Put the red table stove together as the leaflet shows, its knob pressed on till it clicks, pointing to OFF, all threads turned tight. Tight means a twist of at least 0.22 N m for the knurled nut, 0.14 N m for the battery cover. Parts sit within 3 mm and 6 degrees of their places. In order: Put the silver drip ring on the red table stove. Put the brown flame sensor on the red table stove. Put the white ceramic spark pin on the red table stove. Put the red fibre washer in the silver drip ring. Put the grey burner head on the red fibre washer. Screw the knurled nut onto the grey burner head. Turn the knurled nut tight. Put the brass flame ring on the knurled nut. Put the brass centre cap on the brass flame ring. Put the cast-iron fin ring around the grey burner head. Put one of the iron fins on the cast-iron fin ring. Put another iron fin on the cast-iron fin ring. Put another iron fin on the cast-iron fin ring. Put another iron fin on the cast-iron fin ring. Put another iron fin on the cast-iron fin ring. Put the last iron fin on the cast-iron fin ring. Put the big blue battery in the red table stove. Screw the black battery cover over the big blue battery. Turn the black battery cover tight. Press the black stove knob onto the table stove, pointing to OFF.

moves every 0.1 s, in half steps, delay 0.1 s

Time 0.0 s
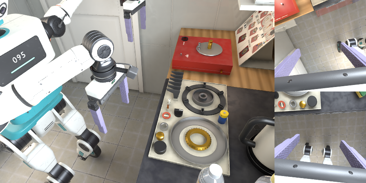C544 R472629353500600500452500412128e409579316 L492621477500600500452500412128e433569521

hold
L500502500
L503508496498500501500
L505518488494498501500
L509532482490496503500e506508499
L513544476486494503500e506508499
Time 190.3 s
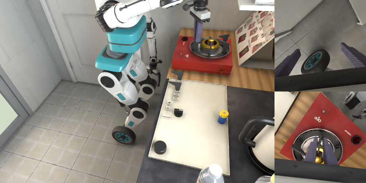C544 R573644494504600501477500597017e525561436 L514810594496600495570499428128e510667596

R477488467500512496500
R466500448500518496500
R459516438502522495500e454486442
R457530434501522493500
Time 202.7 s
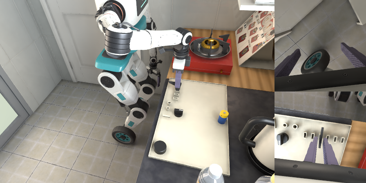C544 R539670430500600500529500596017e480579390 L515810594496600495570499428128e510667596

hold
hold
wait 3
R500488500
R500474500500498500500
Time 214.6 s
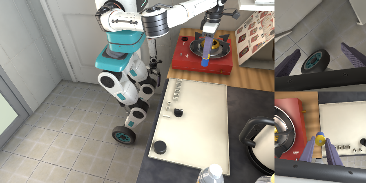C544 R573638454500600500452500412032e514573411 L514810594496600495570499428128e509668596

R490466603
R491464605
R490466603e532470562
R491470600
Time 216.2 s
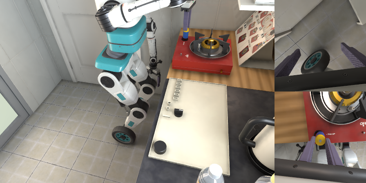C544 R566648533500600500452500412032e536574465 L514810594496600495570499428128e510667597

hold
hold
R502504499
R502510499501500502500
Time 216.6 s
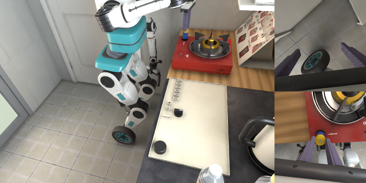C544 R566648533500600500452500412032e536574464 L514810594496600495570499428128e510667597

R502518499
R501524497
R500530500
R500536500
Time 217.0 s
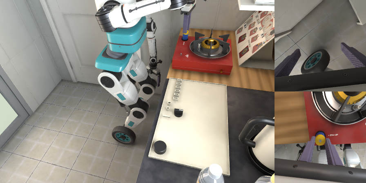C544 R566652533499600500452500412032e536576464 L514810594496600495570499428128e510667597

R500538500
R500536500
R500526500
R500518500
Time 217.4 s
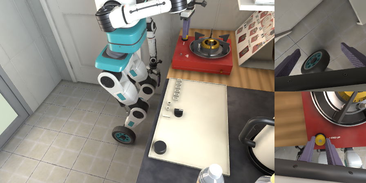C544 R566660533499600500452500412032e537580465 L514810594496600495570499428128e510667597

hold
R502506499
hold
hold
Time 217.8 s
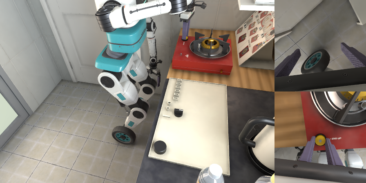C544 R566662533499600501452500412032e537581465 L514810594496600495570499428128e510667597

R502504499500498500510
R502500499500498500513
hold
hold
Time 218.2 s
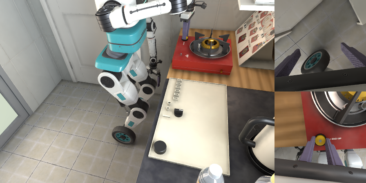C544 R566662533499600501452500412033e537581465 L514810594496600495570499428128e510667597

hold
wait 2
R498480496500502500500
R497464488500504500519
R490472465500506500500
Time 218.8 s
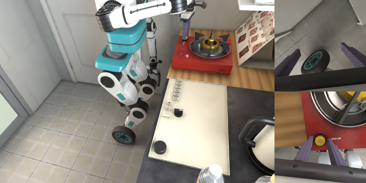C544 R566659532499600500452500413045e537579463 L514810594496600495570499428128e510667597

R480488441500510500500
R476496418500514500500
R472500405498518501500
R469502399498518501500
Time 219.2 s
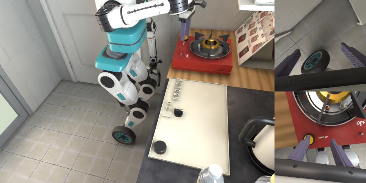C544 R562656520500600501445501416064e535576451 L514810594496600495570499428128e510667597

R468502398498518501500e463484407
R468502398499518503500e458486409
R469502399499518503500e451492413
R469504399498518501500
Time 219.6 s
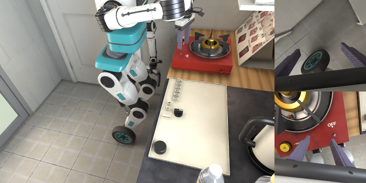C544 R554656495500600501433501426064e524573425 L514810594496600495570499428128e510667596

R469504399498518501500
R468506398499520503500
R469508399499520503500
R469510399498518501500e423506433
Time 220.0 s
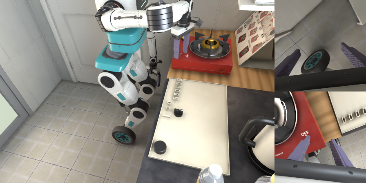C544 R547658472500600501423501437064e509574406 L514810594496600495570499428128e510667597

R469510399498518501500e417508440
R469512399498518501500e414514446
R469512399498518501500e410518452
R469510399498518501500e409522460
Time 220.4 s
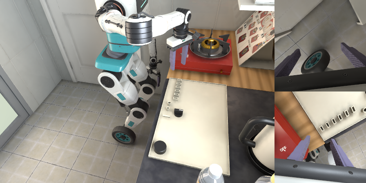C544 R541660453500600501415501447064e494576396 L514810594496600495570499428128e510667596

R469512399498518501500e411524468
R470512401498518501500e414524473
R470512401498518501500e416524483
R469512399498518501500
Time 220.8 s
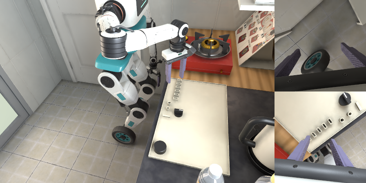C544 R534663428500600501408500461064e468583388 L515810594496600495570499428128e510667596

R469510399498518501500
R469512399498518501500
R470512401498518501500
R470512401498518501500
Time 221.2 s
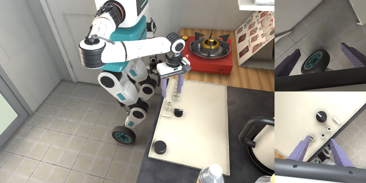C544 R527665405500600501403500474064e453589387 L514810594496600495570499428128e510667596

R469512399498518501500
R469512399498518501500
R470510401498518501500
R470510401497518499500
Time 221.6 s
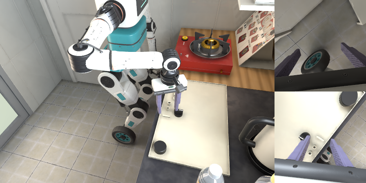C544 R521668385500600501401500486064e446592388 L514810594496600495570499428128e510667596

R470512401497518499500
R470512401498518501500
R472510405498518501500
R478508422497514499500
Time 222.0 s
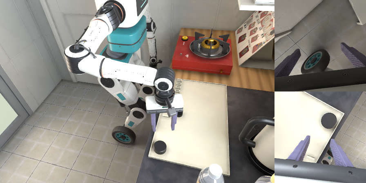C544 R514670363500600500400500500064e444593388 L514810594496600495570499428128e510667596

R484506443497510499500
R492504470
R500500491
hold
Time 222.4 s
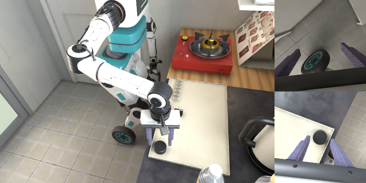C544 R510672350500600500400500508064e445593388 L514810594496600495570499428128e510667596

hold
R501520502
R501540502
R501542502
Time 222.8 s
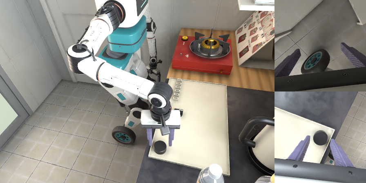C544 R510675351500600499400500508064e446593388 L514810594496600495570499428128e510667596

R500532500
R500518500
hold
hold
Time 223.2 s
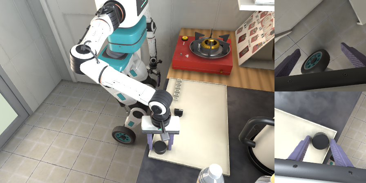C544 R510680351500600499400500508064e447593388 L514810594496600495570499428128e510667596

R500498500500500500460
R500498500500500500460
R500500500500500500460
hold
R500500500502500499460
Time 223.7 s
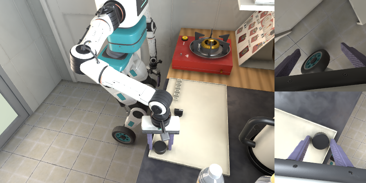C544 R510680351500600499400500508062e447593388 L514810594496600495570499428128e510667596

R500500500502500499490
R500500500500500500490
R500500500498500501490
hold
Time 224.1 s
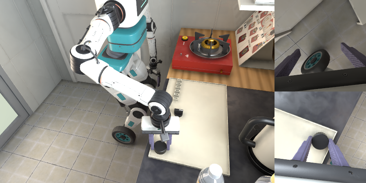C544 R510680351500600500400500508050e447593388 L514810594496600495570499428128e510667596

hold
hold
hold
R503482512500496500500
R509466527500490500500
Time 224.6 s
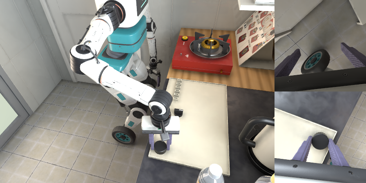C544 R510680351500600499400500507050e447593388 L514810594496600495570499428128e510667596

R516464557501478502500
R524470582503468501500
R528478593500462500500
R530482599502460499500
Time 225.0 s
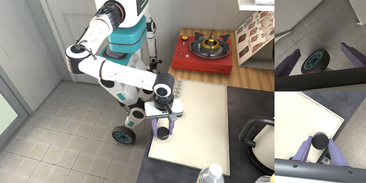C544 R514672365500600499401500488050e444593388 L514810594496600495570499428128e510667596

R531484601503460501500
R531486601503462501500
R531486601501462502500
R531484601502460499500
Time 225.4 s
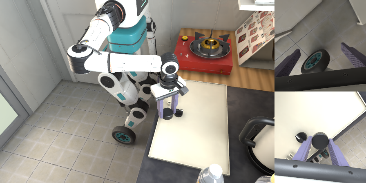C544 R521669387500600499409500459050e446593388 L514810594496600495570499428128e510667596

R531486601503460501500e542484495
R530486599503460501500e553480494
R532484598502460499500e559480498
R530486599502460499500
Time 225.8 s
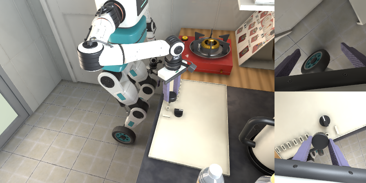C544 R528665410500600499426500433050e456590387 L514810594496600495569499428128e510667596

R531486601500462500500
R531486601500462500500
R530486599502460499500
R530486599503460501500e587476524
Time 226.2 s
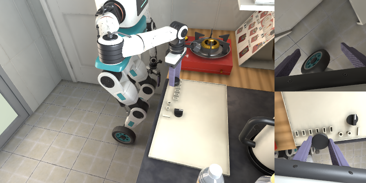C544 R535662432500600499450499413050e473586388 L514810594496600495570499428128e510667596

R531484601503460501500
R533484600502460499500
R530486599502462499500
R530486599502462499500
